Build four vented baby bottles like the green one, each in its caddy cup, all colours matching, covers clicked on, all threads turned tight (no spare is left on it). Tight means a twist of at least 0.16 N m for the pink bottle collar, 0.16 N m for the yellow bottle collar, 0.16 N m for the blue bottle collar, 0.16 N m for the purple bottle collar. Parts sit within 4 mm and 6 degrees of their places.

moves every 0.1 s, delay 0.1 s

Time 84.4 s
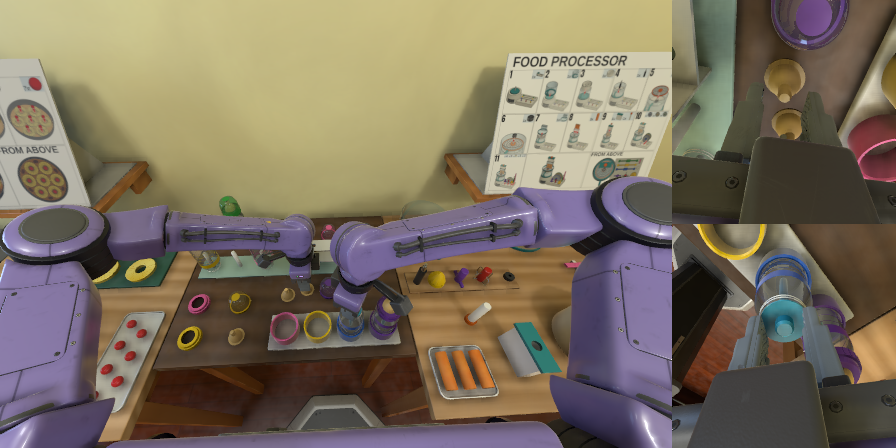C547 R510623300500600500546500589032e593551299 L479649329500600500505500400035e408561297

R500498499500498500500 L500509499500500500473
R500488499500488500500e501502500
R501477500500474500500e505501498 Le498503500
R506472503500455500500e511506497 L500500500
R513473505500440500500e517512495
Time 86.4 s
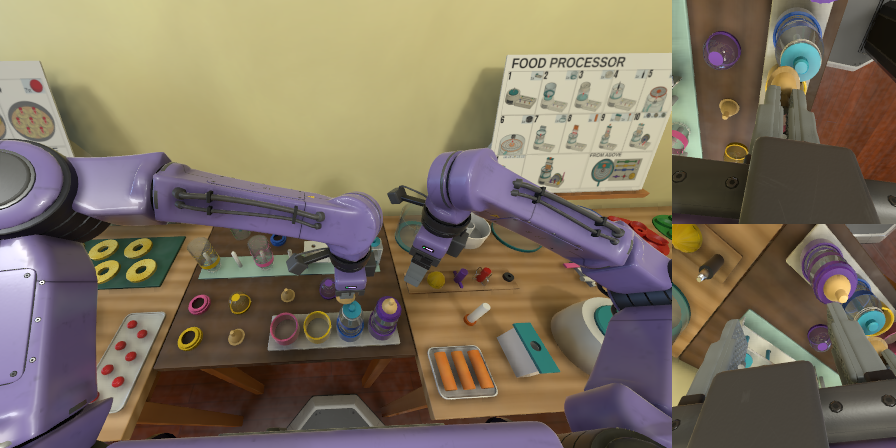C547 R544600312500600500446500416070e617574285 L507611302500600501505501400008e425537293

Le507497499
L501500499
R499500500
hold
hold
hold
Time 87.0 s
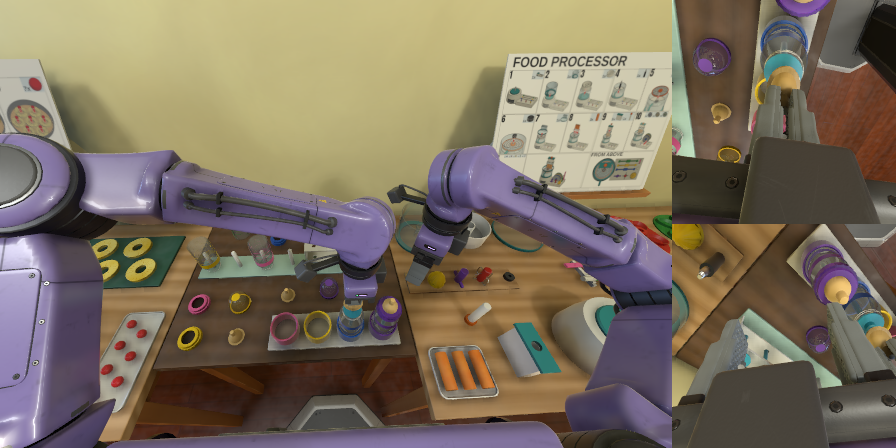C547 R544599312500600500447500415070e618573285 L510610300500600500505500400008e429535293

L500509501
L500517501
L500521500
L500518500
hold
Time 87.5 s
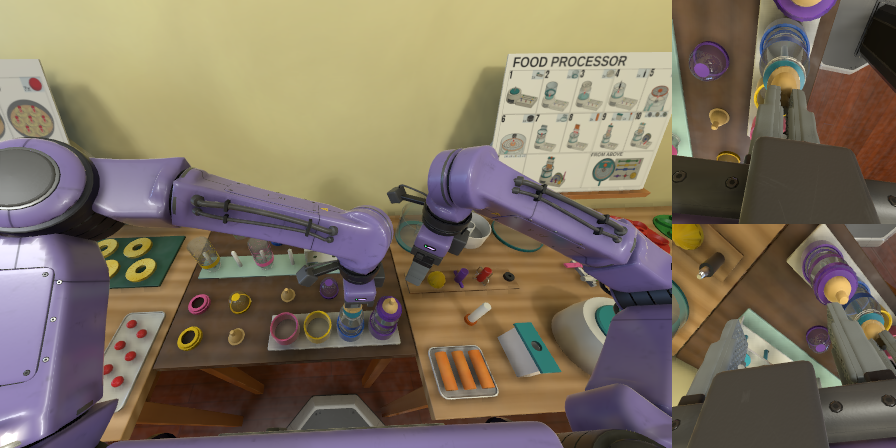C547 R544599312500600500447500415070e618573285 L510615300500600500505500400008e430537294

L500507500500500500522
hold
hold
hold
L499497500
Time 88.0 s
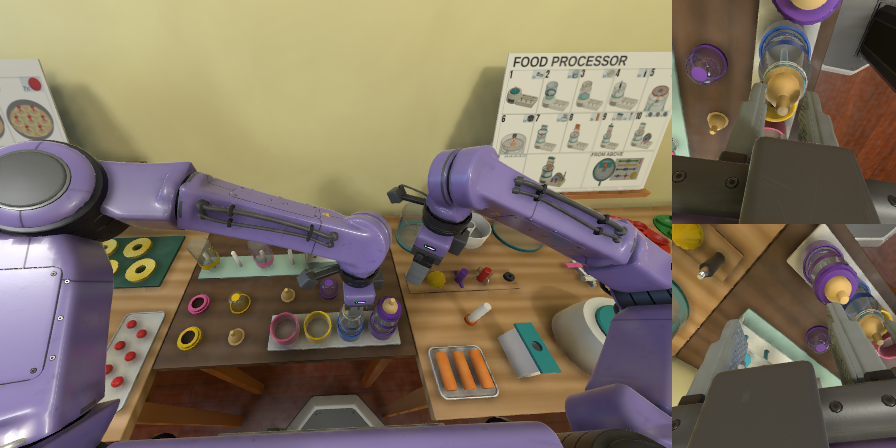C547 R544599312500600500447500415070e618573284 L510618300500600500505500400031e430538295

L496486504e492498498
L491475511
L478475529
L465484545e467507496
L455498556
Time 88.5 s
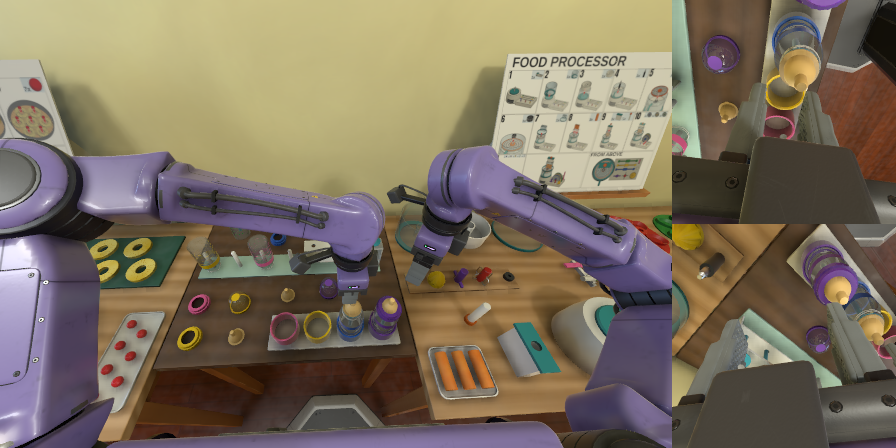C547 R544599312500600500447500415070e617573285 L506611306500600500505500400031e426537294

L452506560500500500540
L452511561500500500540e471522501
L452511561500500500540e475523501
L453512560500500500513e480523502
L452512561e485522502
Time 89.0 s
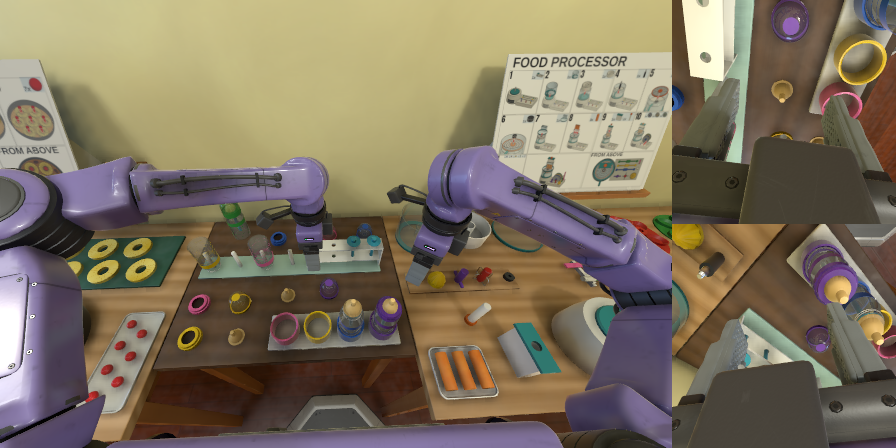C547 R544599312500600500447500415070e618573285 L483614334501600499505499400077e411547293

L453512561e491521504
L452512561e495521505
L453512561e501520507
L453514560e506522509
L456521558
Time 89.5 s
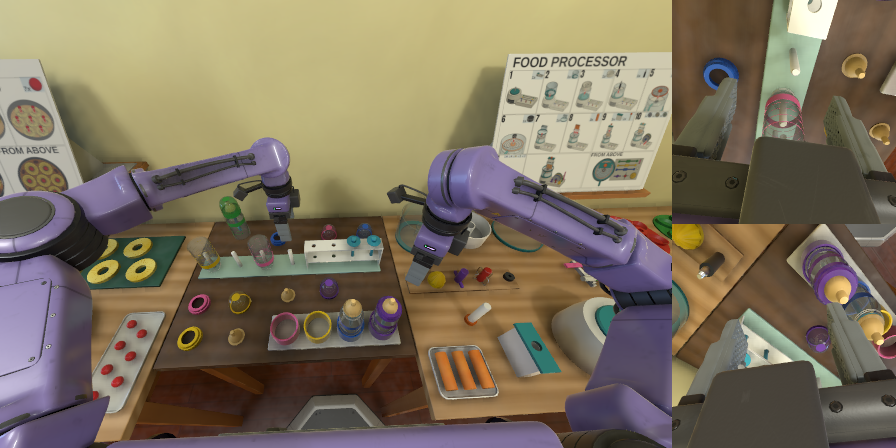C547 R544599312500600500447500415070e618573285 L465618357501600499505499400077e409554295

L459531554
L468546543
L477557531
L488557516e510533506
L496547507
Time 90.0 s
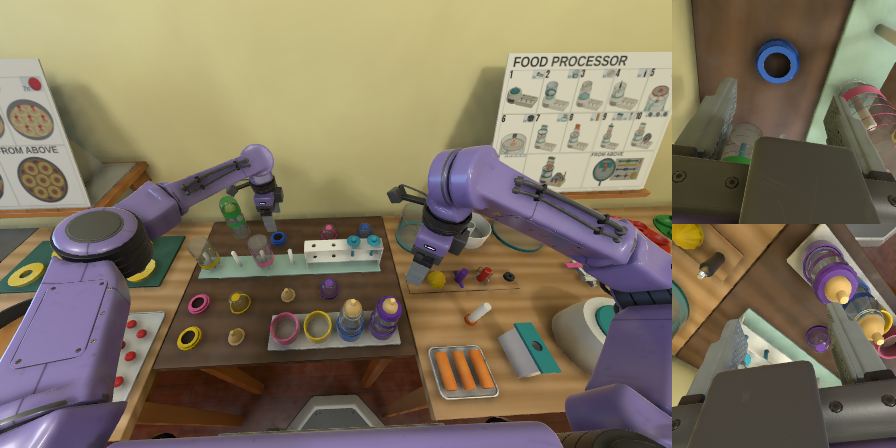C547 R544599312500600500447500415070e618573284 L450635376501600498505498400077e416566300

R500500499 L501528502
L502513500
L501503500
hold
hold
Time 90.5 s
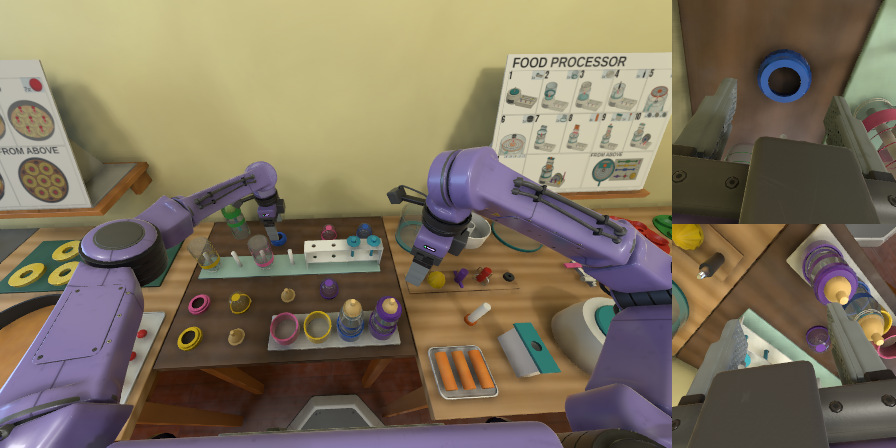C547 R544599312500600500447500415070e618573285 L449645377501600499505499400077e417574302

L499514500501501501500
L498528499
L499538499
L499535500
L500524500
L500511500501500500475
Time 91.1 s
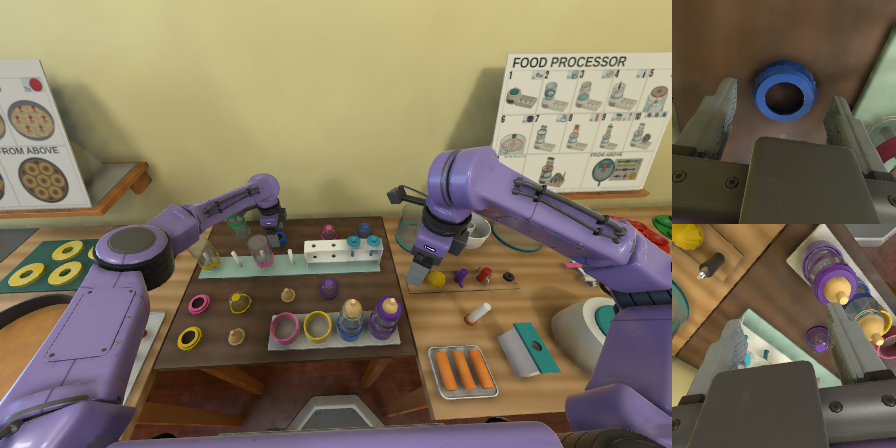C547 R544599312500600500447500415070e618573285 L449656377500600500504500400077e419578302

hold
hold
hold
L500497500500498500500
L500484500500493500495
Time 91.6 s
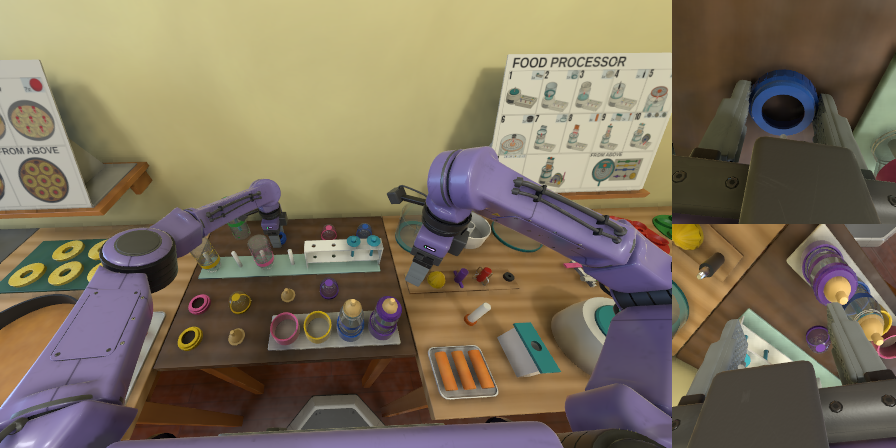C547 R544599312500600500447500415070e618573285 L449659377500600501505501400055e419579302

L501467498500485500500e491484499
L507448491500472500500
L515439480500461499500
L526441467500454499500
L534451454499452499500e484453487
